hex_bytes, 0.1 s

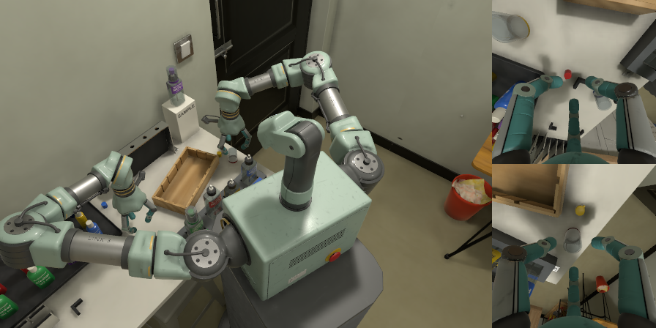R -67 977 910, 0 100 0, 61 0 79, 62, tips 0 -39 147, 34 19 147, -34 19 146. L -352 970 587, 0 100 -7, 96 2 27, 41, tips 0 29 146, 25 -14 146, -24 -14 146. Base. Camera 1958, -1 77 64, 100 2 0

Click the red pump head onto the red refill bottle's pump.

80080080080080080090780080080080080080080080080080F7E188080C7FA74DB5E800800800800800800800800800800800800
